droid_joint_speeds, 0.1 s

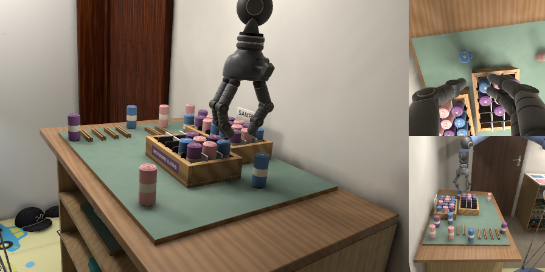R joints 111 31 -126 100 -64 13 -31, 790 -200 143, -1 -1 -100, -99 -13 1, 44, tips 0 -34 177, 15 33 178, -15 32 178. Torso joints 716. Base. Camera 479 -918 339, 29 92 -28, 96 -28 8

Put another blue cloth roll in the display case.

[-0.26, 0.14, 0.26, -0.36, -0.25, -0.07, -0.43, 0.71, 0.000, 0.000, 0.000, 0.000, 0.000, 0.000, 0.000, 0.000, 0.000, 0.002, 0.000, 0.000, 0.00]
